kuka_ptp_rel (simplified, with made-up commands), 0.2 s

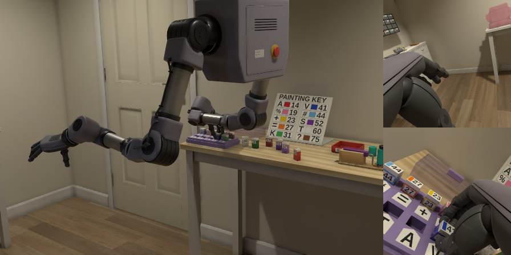R joints 10 1 79 -48 -86 89, 464 -411 53, 3 -21 -98, 6 -98 21, 19, tips 14 30 124, 22 63 126, 5 63 124, -12 43 56, -28 40 51. L joints -5 23 99 -10 -40 62, 532 435 123, 49 -8 -87, -72 -60 -34, 96, tips 15 12 123, 26 -105 124, 5 -106 125, -16 -106 122, -40 -102 103. Torso joints 681. Base. Camera -896 1216 572, 67 -71 -22, -73 -68 -3

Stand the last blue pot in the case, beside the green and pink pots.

R: PTP_REL {A1 -0.83, A2 0.05, A3 4.76, A4 0.17, A5 -2.84, A6 -2.78}
R: GRIP(29.5)
R: SET_thumb({thumb_x 0.5, thumb_y -2.7, thumb_z -0.2})
R: SET_index({index_x 0.5, index_y 2.8, index_z -0.1})
R: SET_middle({middle_x 0.0, middle_y 2.8, middle_z 0.3})
R: SET_ring({ring_x -0.1, ring_y -1.5, ring_z 5.1})
R: SET_little({little_x 0.3, little_y -2.1, little_z 4.6})
L: PTP_REL {A1 -0.07, A2 0.03, A3 0.05, A4 0.00, A5 0.00, A6 0.04}
